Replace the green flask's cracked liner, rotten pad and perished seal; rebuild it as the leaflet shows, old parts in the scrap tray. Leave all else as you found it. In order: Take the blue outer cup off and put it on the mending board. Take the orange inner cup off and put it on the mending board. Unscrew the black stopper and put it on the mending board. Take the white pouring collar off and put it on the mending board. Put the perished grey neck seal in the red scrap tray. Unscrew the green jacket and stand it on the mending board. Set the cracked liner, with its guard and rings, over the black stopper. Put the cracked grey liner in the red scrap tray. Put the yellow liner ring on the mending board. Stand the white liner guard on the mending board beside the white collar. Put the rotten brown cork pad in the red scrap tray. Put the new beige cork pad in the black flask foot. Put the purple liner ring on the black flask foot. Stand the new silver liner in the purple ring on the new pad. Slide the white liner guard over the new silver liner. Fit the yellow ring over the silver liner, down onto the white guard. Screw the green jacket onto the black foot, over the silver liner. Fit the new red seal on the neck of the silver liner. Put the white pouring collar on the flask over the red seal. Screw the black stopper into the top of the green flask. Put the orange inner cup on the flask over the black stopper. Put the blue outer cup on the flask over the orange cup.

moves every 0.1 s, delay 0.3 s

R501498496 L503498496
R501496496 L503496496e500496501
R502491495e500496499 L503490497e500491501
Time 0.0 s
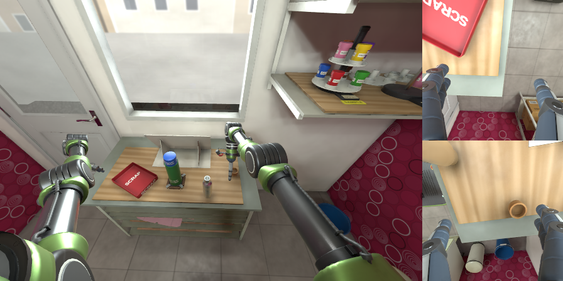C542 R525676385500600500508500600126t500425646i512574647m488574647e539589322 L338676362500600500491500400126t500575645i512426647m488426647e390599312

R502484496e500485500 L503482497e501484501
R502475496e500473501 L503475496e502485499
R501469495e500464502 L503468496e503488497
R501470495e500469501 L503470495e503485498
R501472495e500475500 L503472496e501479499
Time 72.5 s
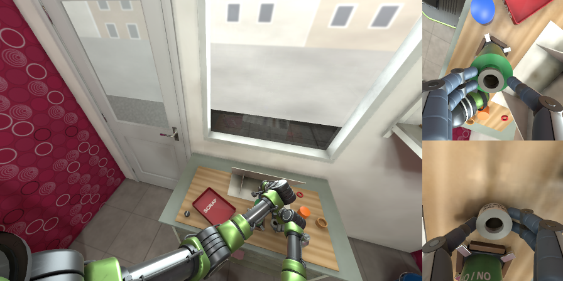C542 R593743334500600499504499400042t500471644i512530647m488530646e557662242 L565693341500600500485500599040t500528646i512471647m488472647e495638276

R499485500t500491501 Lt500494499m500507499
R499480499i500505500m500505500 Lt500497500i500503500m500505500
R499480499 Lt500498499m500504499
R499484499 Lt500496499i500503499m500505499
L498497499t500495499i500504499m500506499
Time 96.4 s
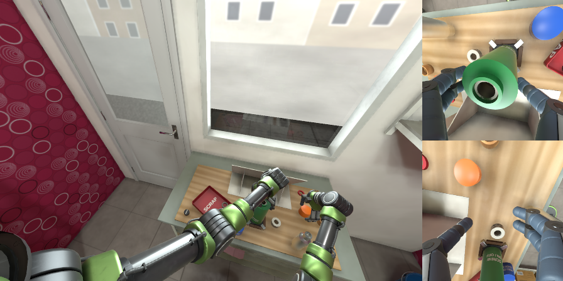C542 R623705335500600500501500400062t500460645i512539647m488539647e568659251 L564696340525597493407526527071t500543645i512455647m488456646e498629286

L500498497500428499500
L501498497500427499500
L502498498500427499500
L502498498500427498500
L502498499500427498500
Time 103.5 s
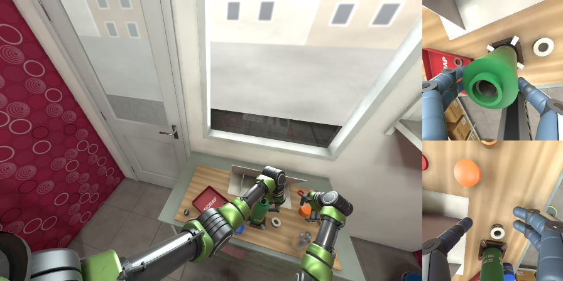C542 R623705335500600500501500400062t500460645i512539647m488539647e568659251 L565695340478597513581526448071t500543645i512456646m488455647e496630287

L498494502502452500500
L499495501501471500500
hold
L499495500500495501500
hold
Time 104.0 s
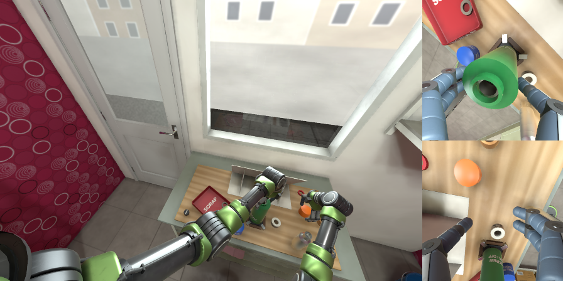C542 R623705335500600500501500400062t500460645i512539647m488539647e567659251 L565695340477597489589526538071t500544645i512456647m488456647e495632285

Lm500527495
hold
hold
L499497498
hold
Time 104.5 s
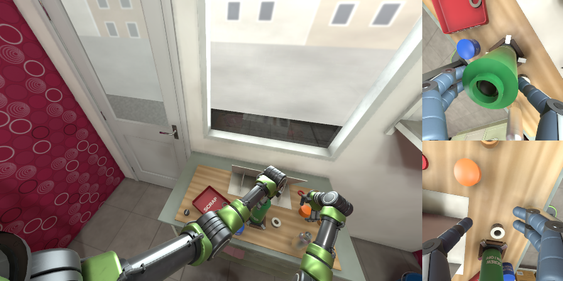C542 R623705335500600500501500400062t500460645i512539647m488539647e568659251 L566694341478597486583526549071t500543645i512456646m488456647e496632285

hold
hold
L499498499
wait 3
Rt500504500i500496500m500496500 L498491499501502500500
Rt500505500i500495500m500495500 L498483499501504500500
Rt500505500m500495500 L499470498500506500500
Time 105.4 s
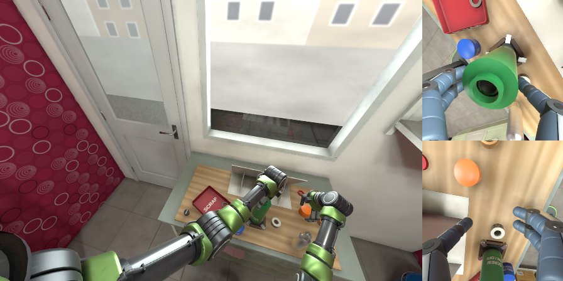C542 R623705335500600500501500400062t500460645i512539647m488539647e568659251 L566693341477596486583526549071t500543645i512456646m488456647e496632285

Rt500505500i500495500m500495500 L499460498500508500500
Rt500505500i500495500m500495500 L499452498500509500500
Rt500502500i500498500m500498500 L499450499500509500500
Rt500506499i500495499m500495499 L499449499500508500500
Rt500502500i500498500m500498500 L499448499500506500500
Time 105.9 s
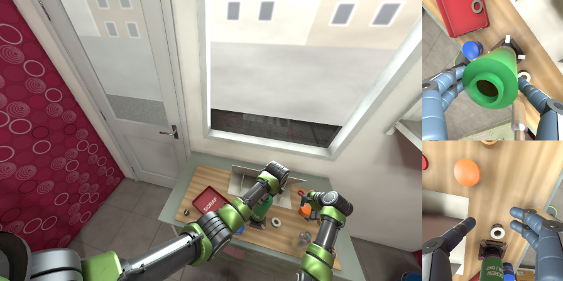C542 R623705335500600500501500400051t500466645i512534647m488534647e568659251 L566683341477597489587526543071t500543645i512456646m488456647e496632285

Rt500505499i500496499m500496499 L498448499500505500500
R498497499t500499500i500500501m500500501 L498449498499504500500
R496492499500499500500i500501500 L499449498499504500500
R492484500500498500500i500501500m500501500 L499451499
R481475501500495500500 L497456500
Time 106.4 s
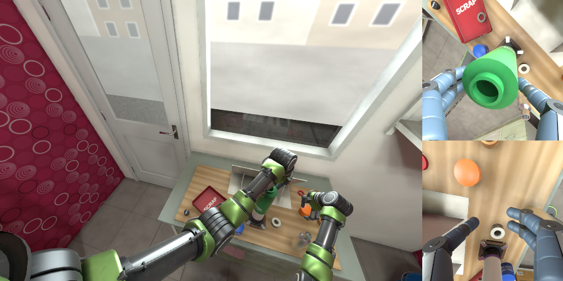C542 R623705335500600500501500400041t500471645i512529646m488529646e568659251 L566662341476597492591526534071t500543645i512456646m488455647e498629287

R467468502500492500500 L493465502
R452466503500488500500 L484475507500499500500
R443467504500486500500 L472485513500498500500
R438470505500484500500 L459494521500497500500
R435473506500483501500 L449502527500496500500
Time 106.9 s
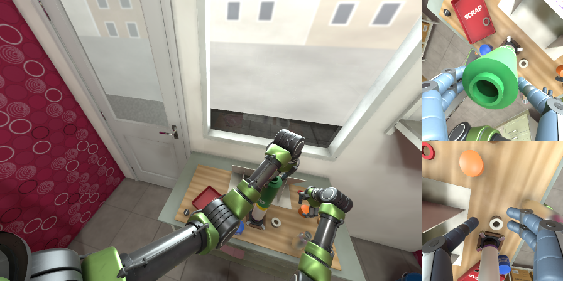C542 R616696335500600500507500400043t500469645i512530646m488530646e566659251 L565644341475597492592526531071t500543645i512456646m488456647e501622290

R434476505500482501500 L443508530500495500500
R433478505500482501500 L442510531500494500500
R434483505500484501500 L442513531500493500500
R437488505500486501500 L442514531500493500500
R447497504500489501500 L442516531500493500500
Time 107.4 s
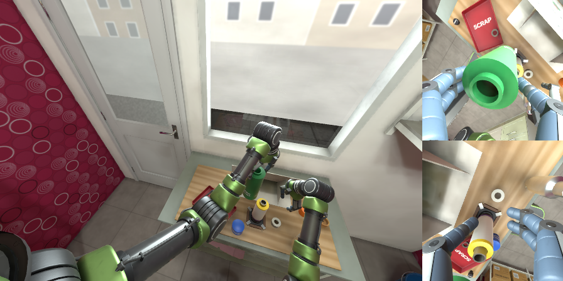C542 R590685338501600500531500405044t500469645i512530646m488530646e561661249 L547643352476597490590526536071t500543645i512456646m488456647e494626295

R459505502500492500500 L442517531501493501500
R474516501500495500500 L442517531501493501500
R487522500 L443518531501492500500
R495522499 L443520530500492500500
R498518499 L444522530500492500500
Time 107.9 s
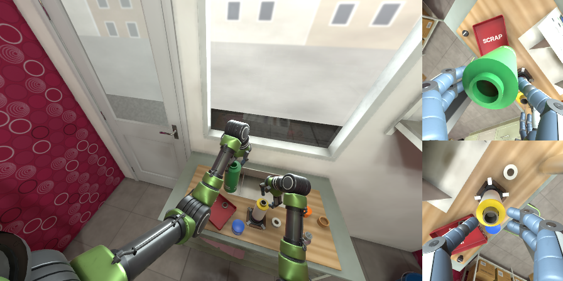C542 R567682340501600500547499412044t500469645i512530646m488530646e556661248 L523650365477597488586526545071t500543645i512456646m488456647e481632299

R499511499 L445525530500492500500
L446527529500492500500
L447531528501493500500
L449534527501493500500
L453540525501494500500
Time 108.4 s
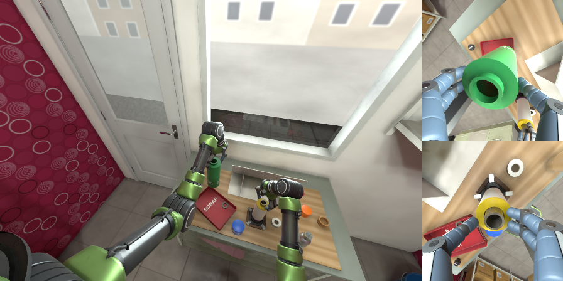C542 R565690341500600500549500413044t500469645i512530646m488530646e555662245 L499660379479597485580526555071t500543645i512456646m488456647e468634303

L457544522501494500500
L465550518501495500500
L472553514501495500500t500467493i500526496
L482551509501496500500
L490545504
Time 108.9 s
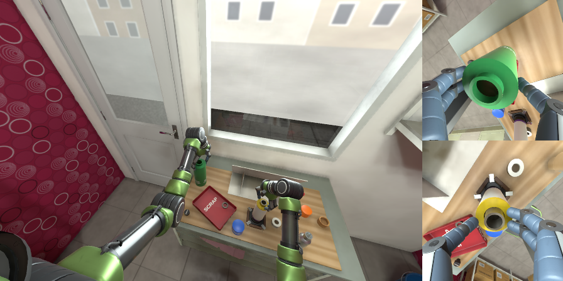C542 R565690341500600500549500413044t500469645i512530646m488530646e555662245 L479677391481597483574525562071t500543645i512456646m488456647e458635306

L496534501
L498523499500499500500
L500514499
L500510498
L500506498
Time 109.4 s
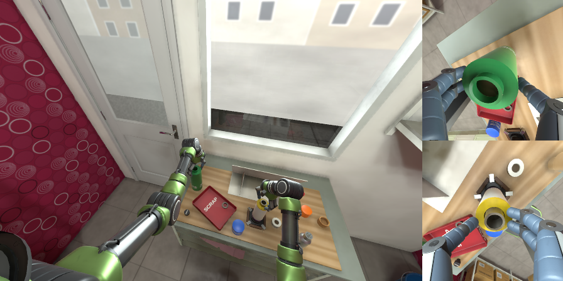C542 R565690340500600500549500413044t500469645i512530646m488530646e555662245 L473697394482597483571525566071t500543645i512456646m488456647e455635306

L500502499501500500500
hold
hold
hold
hold
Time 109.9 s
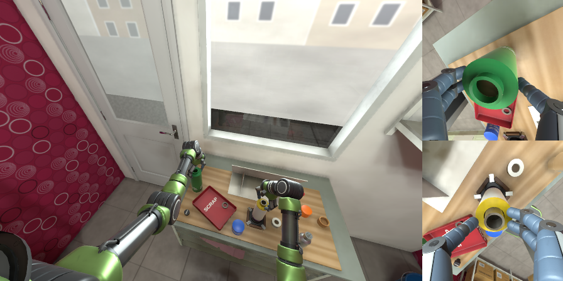C542 R565690341500600500549500413044t500469645i512530646m488530646e555662245 L473700394482597483571525566071t500543645i512456646m488456647e455634307

hold
L500499498
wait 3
Rt500508500i500492500m500492500 L500500499t500483498i500513499m500514499
Rt500501500i500499500m500499500 Lt500501500i500500501m500500501
Rt500505499i500496499m500496499 Lt500502500i500499500m500499500
Rt500504500i500495500m500496500 L499499498t500502500i500498500m500498500
Rt500504500i500496500 L499493498t500503500i500497500m500497500
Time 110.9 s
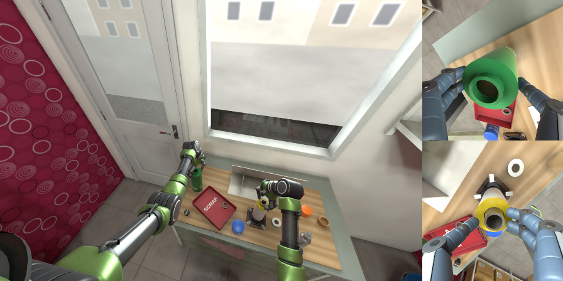C542 R565690341500600500549500413038t500472645i512527646m488527646e555662245 L473700394482597483571525566071t500544645i512455646m488455647e455635307

R499499499500499500500t500503501i500496501 L499484498t500508500i500492500m500492500
Rt500503500i500496500m500496500 L500471499t500511500i500491500m500491500
Ri500498500m500498500 L500460499t500507501i500494500m500495500
Rt500508497i500493498m500494498 L499452497503503502500
Rt500512496i500490497m500491497 L497450493507506505500
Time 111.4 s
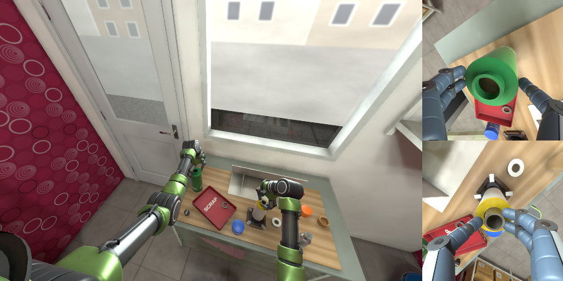C542 R565690341500600500549500413029t500477645i512522647m488523646e555662245 L473697394482597483571525566084t500550645i512450647m488449647e455635306

R500500499m500491497 L493456485510509507500
Rm500491498 L488466477512510507500
Rt500510497i500491497 L481480467515512508500
L475494459518514510500
L472507453522516511500
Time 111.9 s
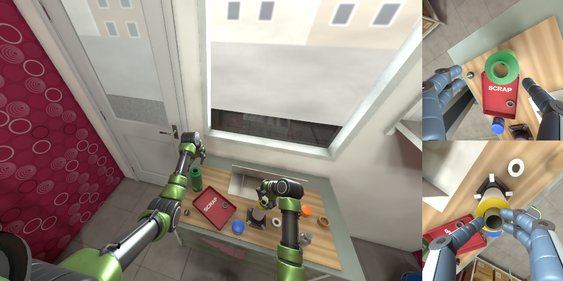C542 R565691340500600500549500413022t500481644i512520646m488520646e555662245 L472679392476597493574523563093t500556646i512446647m488446647e455638303

L472516449525518512500
L474522448528519511500
Rt500509498i500492498m500492498 L477524447529519511500
Rm500493498 L482525446530518510500
R500499499t500508498 L488525445531518508500
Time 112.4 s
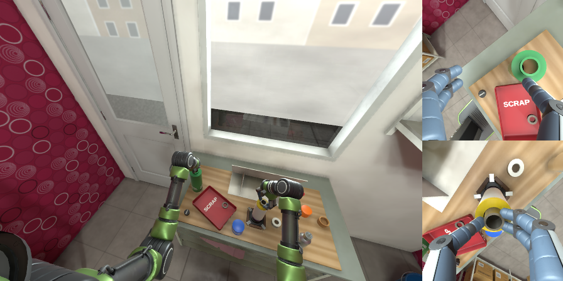C542 R565691341500600500549500413022t500480644i512520646m488520646e555662245 L461679375465589528584517551093t500556646i512446647m488446647e450656276

Rt500507497i500493498 L494526444532517507500
Rt500506498i500494498m500495498 L499526444531516505500
Rt500505498i500495498 L502523451526513504500
Rm500496499 L503518460521509502500
Rt500506498m500495498 L504515468517507501500
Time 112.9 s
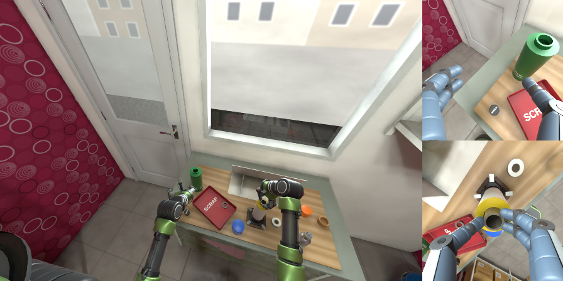C542 R565691341500600500549500413022t500480645i512520646m488520646e556662246 L456689354470562572594508532093t500556646i512446647m488446647e440662228

Rt500508497i500494498m500494498 L505514472515507501500
Ri500493498m500493498 L506514473513506501500
Rt500509497i500492498 L507514473512505501500
Rt500510497m500492498 L507513473511505501500
Ri500491497 L507513474511505501500
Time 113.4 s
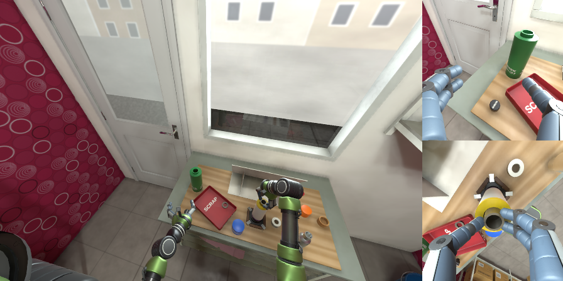C542 R565691341500600500549500413023t500480644i512520646m488520646e556662246 L458696339480538591598503520093t500556646i512446647m488446647e434654204

L506513478510504500500
Rt500509497 L506513484509503500500
L503509494507502500500
Rt500508498i500492498 L501505504505502500500
Ri500493498m500493498 L500502506
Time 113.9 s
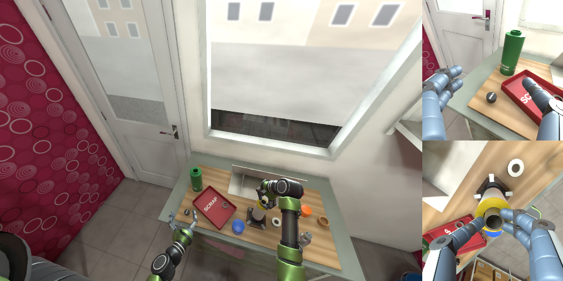C542 R565691341500600500549500413022t500480644i512520646m488520646e556662246 L461702329487523596599501514093t500556646i512446647m488446647e430651198

L500501504
hold
Rt500507498i500494498m500494498
hold
Rt500506498
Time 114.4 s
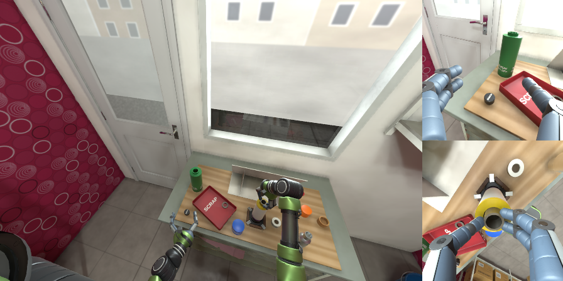C542 R565691341500600500549500413022t500480645i512519646m488520646e556662246 L462704330488518598599500512093t500556646i512446647m488446647e431652200

Rm500495498
Ri500495498
Rm500495499 L500499500501500500500
Rt500507498i500494498m500494499
Rt500508497i500493498
Rm500493498
hold
Rt500507498
hold
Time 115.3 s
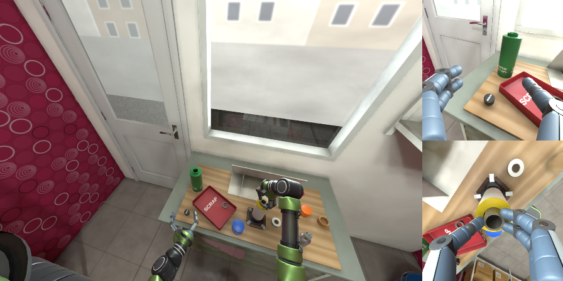C542 R565691341500600500549500413022t500480644i512519646m488519646e556662246 L462704330489517598599500512093t500556646i512446647m488446647e432652200

Rt500512496i500489497m500489497
Rt500518493i500484495m500485495
R500498499
R500495499t500519493m500485495
R500490499t500518493i500486495
R500484499t500516493m500486495
R500481498t500515494i500486495m500487495
R500481498i500487495
R500485498t500514495
R500490499i500487496m500487496
R500495499
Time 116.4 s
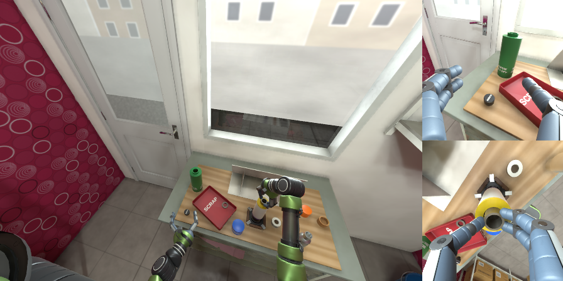C542 R565687341500600500549500413021t500481644i512519646m488519646e556661247 L462704330489517598599500512093t500556646i512446647m488446647e432652200

hold
hold
Rt500513495i500488496m500488496
R499496499
R498490499
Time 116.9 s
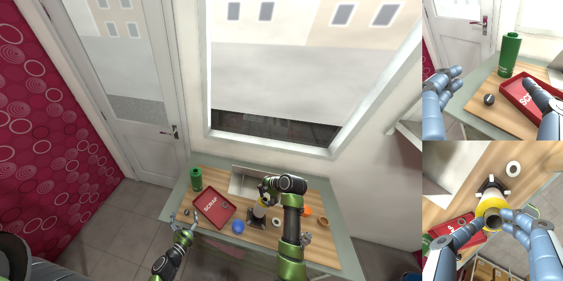C542 R566683341500600500549500413021t500481644i512519647m488519646e556661249 L462704330489517598599500512093t500556646i512446647m488446647e432652200

R493483502500499500500
R482478506500497500500
R468478511500494500500
R453482517500491500500
R442487522500489500500
R436492524500488500500
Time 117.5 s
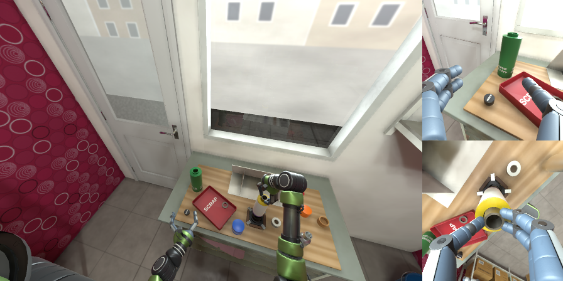C542 R563679342500600500550500414021t500481644i512519647m488519646e556661251 L462704330489517598599500512093t500556646i512446647m488446647e431652200

R434496524500486501500
R433498521500485501500
R432500518500484501500
R431500513500484500500
R430500509500483500500
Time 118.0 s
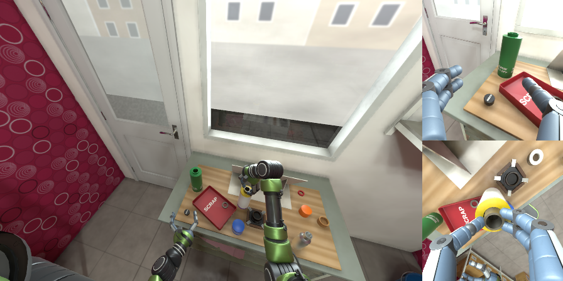C542 R540674351501600499563499423021t500481644i512519647m488519646e552658261 L462704330488517598599500512093t500556646i512446647m488446647e432652200

R430500503500483500500
R430500498500483501500
R430500493500484501500
R431500489500484501500
R432501485500485500500
